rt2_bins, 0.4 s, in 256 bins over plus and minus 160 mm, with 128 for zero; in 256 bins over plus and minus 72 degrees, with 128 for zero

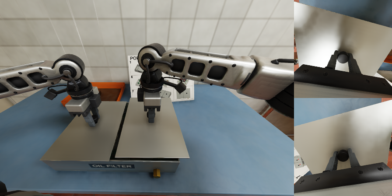R 378 99 131, 0 -1 -100, -95 -32 0, 31. L 308 314 104, 0 0 -100, 95 31 0, 31. Base. Head 19 36. Camera 124 28 401, 77 26 -58, 32 -95 0

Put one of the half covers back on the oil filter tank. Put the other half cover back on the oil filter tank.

0 126 134 124 128 128 128 254 128 128 128 128 128 128 206 128 128 128 128 128
